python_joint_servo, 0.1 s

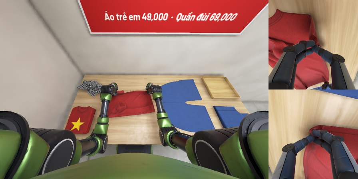R joints -5 6 89 12 -44 162, 611 -153 843, 21 3 -98, -93 -31 -21, 0, tips 0 -5 141, 12 6 144, -12 6 144. L joints -3 0 106 8 -58 166, 561 186 900, 15 1 -99, 96 -26 14, 0, tips 0 5 141, 12 -5 144, -12 -6 144. Torso joints 686. Base. Head 0 57. Camera 103 0 1678, 54 0 -84, 0 -100 0
right.servo_j([-0.096, 0.100, 1.551, 0.214, -0.762, 2.822])
right.gripper.move(0.000)
right.move_thumb(0.000, -0.005, 0.141)
right.move_index(0.012, 0.006, 0.144)
right.move_middle(-0.012, 0.006, 0.144)
left.servo_j([-0.051, 0.003, 1.850, 0.138, -1.017, 2.893])
left.gripper.move(0.000)
left.move_thumb(0.000, 0.005, 0.141)
left.move_index(0.012, -0.005, 0.144)
left.move_middle(-0.012, -0.006, 0.144)
torso.move(0.686)
base.move(0.000, 0.000, 0.000)
head.move(0.000, 1.001)

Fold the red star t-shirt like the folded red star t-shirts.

right.servo_j([-0.092, 0.031, 1.616, 0.253, -0.678, 2.773])
right.move_thumb(0.000, 0.016, 0.129)
right.move_index(0.012, -0.011, 0.135)
right.move_middle(-0.012, -0.011, 0.135)
left.servo_j([-0.059, -0.084, 1.936, 0.150, -0.959, 2.871])
left.move_thumb(0.000, -0.015, 0.128)
left.move_index(0.012, 0.011, 0.135)
left.move_middle(-0.012, 0.012, 0.135)
